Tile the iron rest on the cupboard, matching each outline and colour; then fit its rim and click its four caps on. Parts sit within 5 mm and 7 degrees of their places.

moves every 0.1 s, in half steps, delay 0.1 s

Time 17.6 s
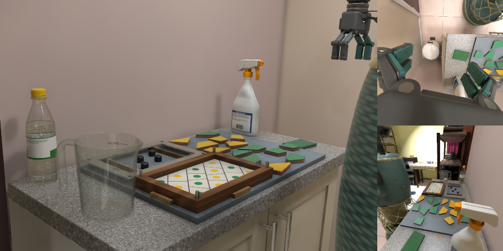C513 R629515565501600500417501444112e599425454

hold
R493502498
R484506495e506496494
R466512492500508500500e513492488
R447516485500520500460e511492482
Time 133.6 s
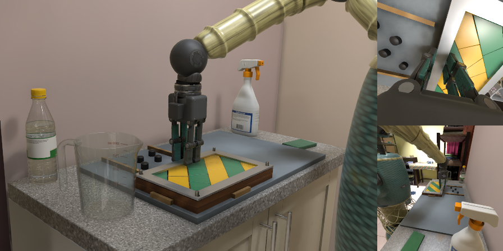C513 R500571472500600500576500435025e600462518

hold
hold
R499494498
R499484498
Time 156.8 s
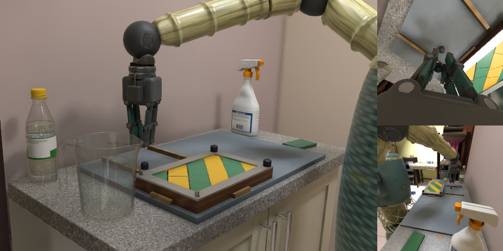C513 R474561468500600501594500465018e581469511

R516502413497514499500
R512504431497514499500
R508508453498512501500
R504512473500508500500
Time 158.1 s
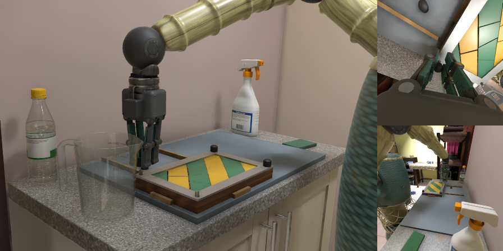C513 R478565449500600500588500453018e577464503

R503508501
R500508500e497508505
R500508500
hold
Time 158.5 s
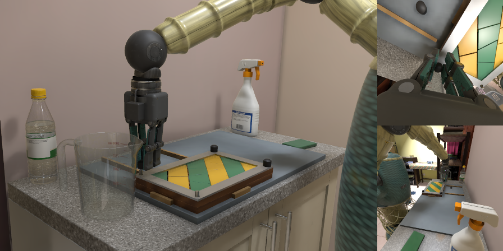C513 R479567449500600500589500453018e577465504

hold
R499500498
hold
hold
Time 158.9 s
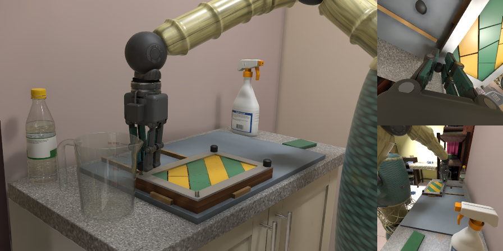C513 R479568449500600500589500453018e577465504

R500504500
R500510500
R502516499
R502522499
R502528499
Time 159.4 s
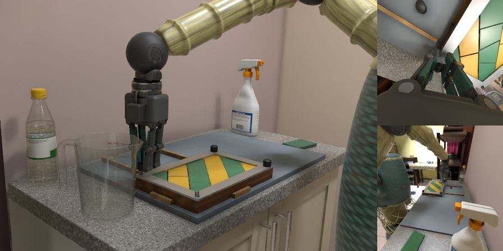C513 R479568449499600499588501453018e577465505

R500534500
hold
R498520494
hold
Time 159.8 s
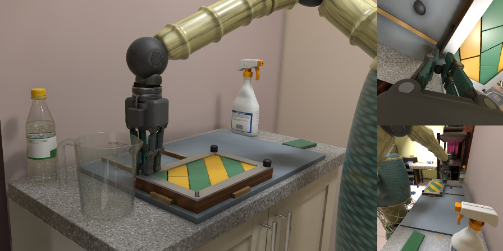C513 R479570450500600500588500453018e576466505

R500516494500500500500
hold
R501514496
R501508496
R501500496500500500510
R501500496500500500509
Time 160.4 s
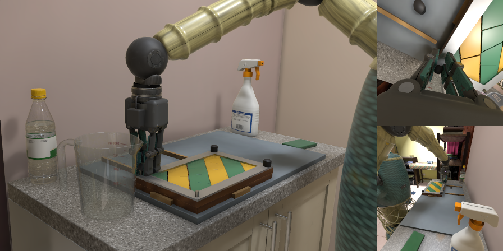C513 R479570450500600500588500453017e576466504

R499500496
R499500498
R500496500
R500480500e506498505
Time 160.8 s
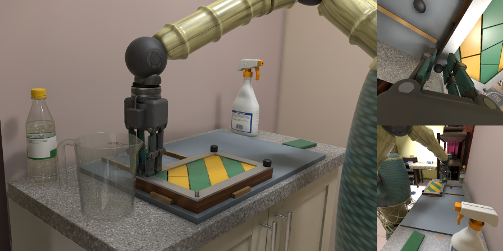C513 R479570449500600500588500453027e576466504

R499464496500500500473
R493474483
R485492473
R486500477
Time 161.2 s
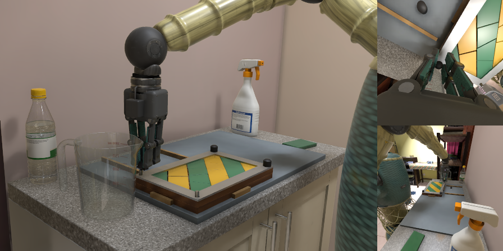C513 R478565448500600500588500453018e577464503

R495504491
R502506499
R500510500
R500518500
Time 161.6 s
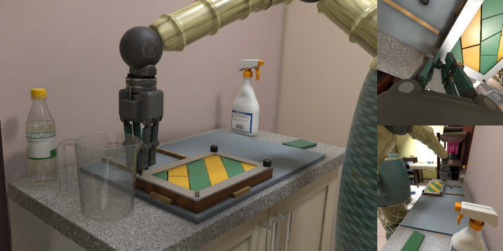C513 R477565445500600500588500453018e575464501

R500526500
R501528502
R501522504
R503530503e491514505
